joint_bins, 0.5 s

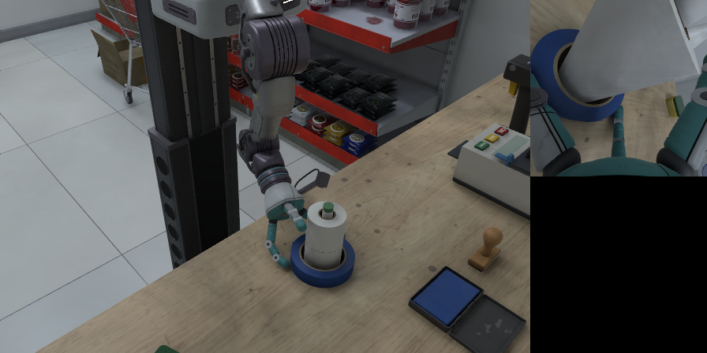R joints 20 113 93 -92 72, 433 -133 37, 86 -31 -42, -20 -94 28, 119, tips 0 -95 106, 81 47 107, -33 19 122. Torso joints 941. Camera 804 -549 627, -59 53 -61, 66 75 0

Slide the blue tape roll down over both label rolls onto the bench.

127 108 171 115 123 255 128 128 128 128 128 128 128 128 128 128
